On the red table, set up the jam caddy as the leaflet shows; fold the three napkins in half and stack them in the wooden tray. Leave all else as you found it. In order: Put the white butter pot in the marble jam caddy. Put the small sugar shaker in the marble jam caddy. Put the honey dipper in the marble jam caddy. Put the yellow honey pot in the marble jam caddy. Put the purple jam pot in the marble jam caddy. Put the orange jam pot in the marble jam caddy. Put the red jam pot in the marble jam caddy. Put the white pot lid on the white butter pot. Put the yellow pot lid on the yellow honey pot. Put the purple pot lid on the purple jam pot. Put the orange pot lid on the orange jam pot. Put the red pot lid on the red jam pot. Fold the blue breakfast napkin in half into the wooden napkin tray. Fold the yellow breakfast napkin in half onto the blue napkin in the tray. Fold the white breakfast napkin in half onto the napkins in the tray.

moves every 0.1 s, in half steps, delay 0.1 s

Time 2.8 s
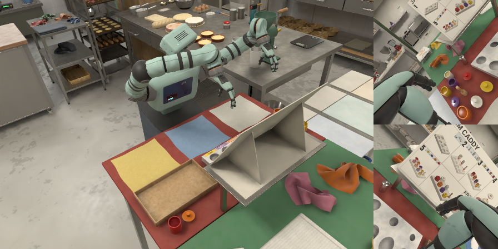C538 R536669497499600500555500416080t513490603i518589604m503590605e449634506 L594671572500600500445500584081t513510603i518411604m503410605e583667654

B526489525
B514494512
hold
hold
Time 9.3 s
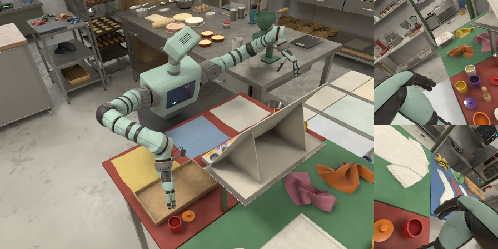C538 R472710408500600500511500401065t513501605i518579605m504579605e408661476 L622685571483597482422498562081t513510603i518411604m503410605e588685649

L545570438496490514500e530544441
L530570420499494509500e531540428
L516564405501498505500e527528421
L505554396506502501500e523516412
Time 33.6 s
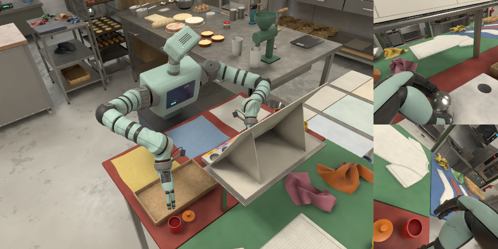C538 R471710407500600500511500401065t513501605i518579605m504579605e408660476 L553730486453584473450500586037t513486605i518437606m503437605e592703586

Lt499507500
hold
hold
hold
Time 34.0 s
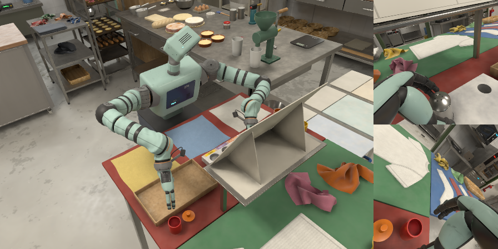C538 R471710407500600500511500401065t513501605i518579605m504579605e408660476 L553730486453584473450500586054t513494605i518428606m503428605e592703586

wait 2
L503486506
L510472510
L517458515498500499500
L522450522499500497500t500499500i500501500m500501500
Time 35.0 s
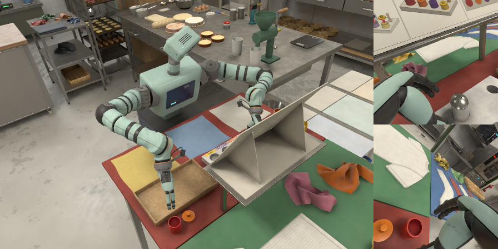C538 R471710408500600500511500401065t513501605i518579605m504579605e408660476 L563719496460588476450501587051t513492605i518429606m503429605e596692598

L551484560512502484500t500499500i500501500m500501500
L551484560510504483500t500495500i500504500m500502500
L551484560510502483500t500501500i500499500m501500500
L552486558512502484500i500501500
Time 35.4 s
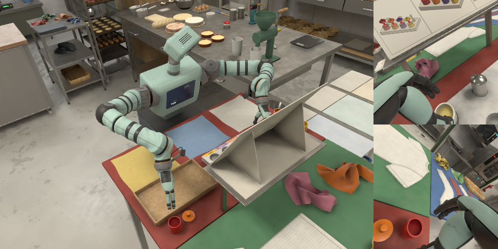C538 R471710408500600500511500401065t513501605i518579605m504579605e408660476 L575716509472594483452501588044t513488605i518433606m503431605e597686610

L555488557512502484500t500501500i500499500m500501500
L556490555510502483500i500501500m499500500
L557494554509502484500t500496500i500503500m500502500
L559496553508502486500t500498500i500502500m500502500
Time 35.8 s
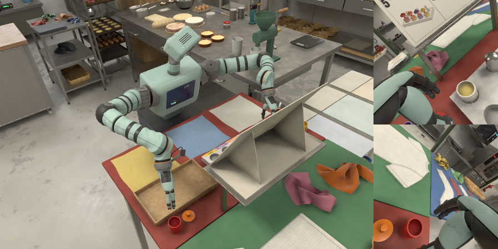C538 R471710408500600500511500401065t513501605i518579605m504579605e408660476 L588714522484598491453501588045t513489605i518433606m503432605e597681621

L560498551508502486500t500497500i500502500
L560500551509502484500t500492499i500506499m500504499
L559502550509502484500t500499500i500502500m500501500
L552510546508502486500i500499500m500501500
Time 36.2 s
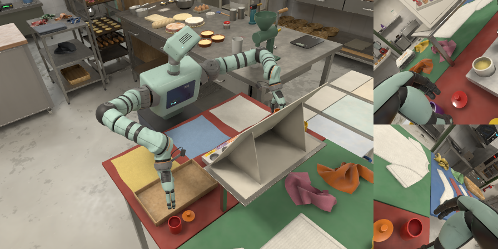C538 R472710408500600500511500401065t513501605i518579605m504579605e408660476 L602714533494600497455500589035t513484605i518437605m503435605e595678631

L535526532503502490500t500503500
L519540516
L508540507501500498500
L499532502
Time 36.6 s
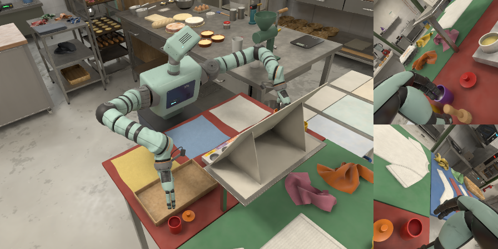C538 R471710408500600500511500401065t513501605i518579605m504579605e409660476 L609722539500600499456501590039t513486605i518435605m503435605e594679634

L497522501
L499514502
L496506502
hold
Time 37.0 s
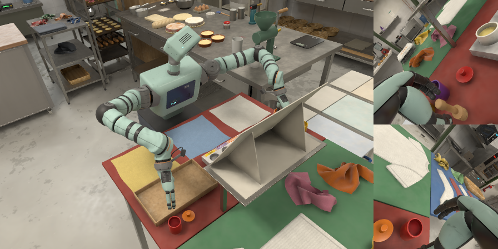C538 R472710408500600500511500401065t513501605i518579605m504579605e408660476 L609727539500600500456500590039t513486604i518435605m503435605e594680634

L499498502
hold
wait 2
L497492501t500499500i500502500m500502500
L498490499502500501500t500495500i500503500m500501500
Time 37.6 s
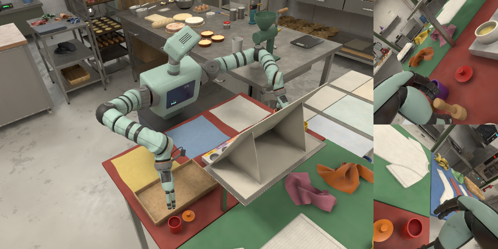C538 R472710408500600500511500401065t513501605i518579605m504579605e409660476 L609727539500600500456500590039t513486604i518435605m503435605e594680634

L498492499t500497500m500502500
Lt500495500i500505500m500505500
Lt500496500i500505500
Lm500505500
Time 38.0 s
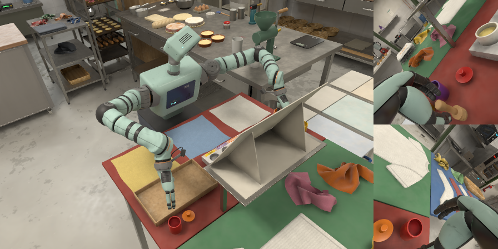C538 R472710408500600500511500401065t513501605i518579605m504579605e409660476 L609726538500600501456499590030t513482605i518440605m503439605e594680634

Lt500494499i500504499m500501500
Lt500499500i500502500m500502500
Lt500496500i500505500m500505500
hold
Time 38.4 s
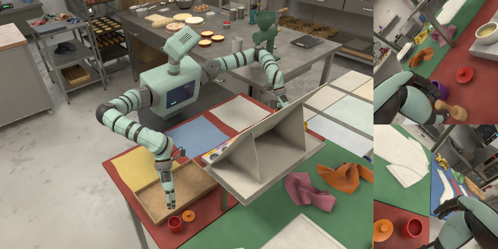C538 R472710408500600500511500401065t513501605i518579605m504579605e408660476 L609726538500600500456499590022t513478604i518444605m504442605e594680634

Lt500496500i500505500m500505500
Lt500496500i500505500m500505500
Lt500496500i500505500m500505500
Lt500496500i500505500m500505500
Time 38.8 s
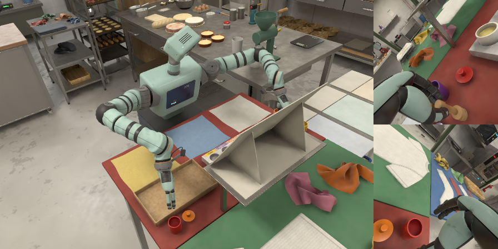C538 R472710408500600500511500401065t513501605i518579605m504579605e409660476 L609726538500600500456499590012t513474604i518450605m504449605e594680634

Lt500499500i500502500m500501500
Lt500493498i499504499m500502499
Lt501487496i499507497m500503498
Lt501483494i499510496m500505497
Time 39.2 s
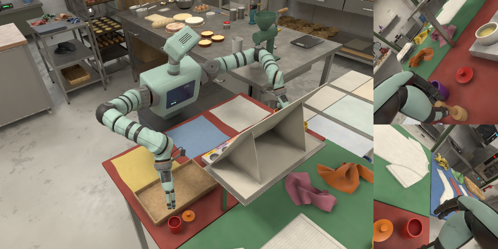C538 R471710408500600500511500401065t513501605i518579605m504579605e409660476 L609726538500600500456499590010t513473605i518452606m503450606e594680634

hold
Lt501486496m501506498
Lt501489497i500507498
hold
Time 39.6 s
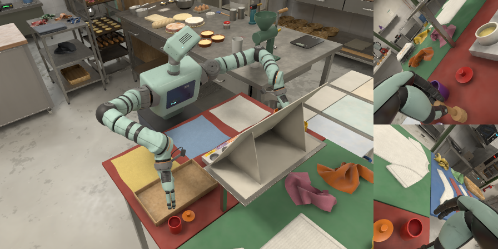C538 R472710408500600500511500401065t513501605i518579605m504579605e409660476 L609726538500600500456499590006t513470604i517455605m503449606e594680634

Lt500493498i500503499m500506498
Lt500497499i499501499m500502499
Lt500500499i499499500m500499500
Lt500501500i500498500
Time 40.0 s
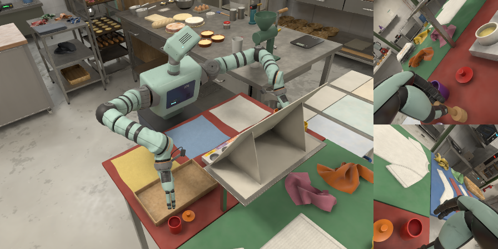C538 R472710408500600500511500401065t513501605i518579605m504579605e409660476 L609726538500600500456499590007t513471604i518455605m503449606e594680634

Lt500502500i500497500m500498500
Lt500502500i500497500m500498499
Lt500506500i500492500m500494499
Lt500511500i500487500m500490499
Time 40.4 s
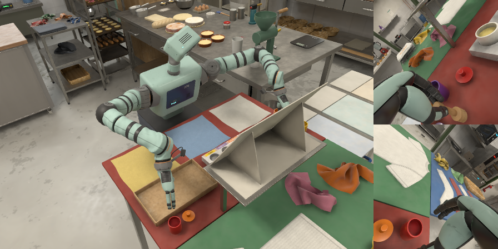C538 R472710408500600500511500401065t513501605i518579605m504579605e409660476 L609726538500600500456499590013t513474604i517452605m503446606e594680634

Li500487500m500492500
hold
hold
hold
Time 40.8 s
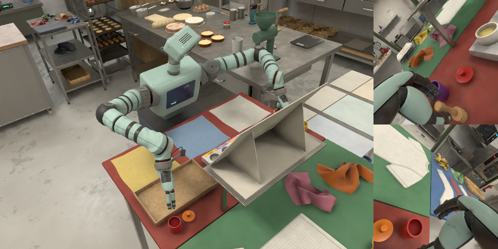C538 R472710408500600500511500401065t513501605i518579605m504579605e409660476 L609726538500600500456499590033t513483604i518438605m503437605e594680634

hold
Li500500501
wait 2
Lt500501500i500499500
Lt500506501i501492501m500496501
Lt500516501i502483501m501487501
Lt500522500i502480500m501479501
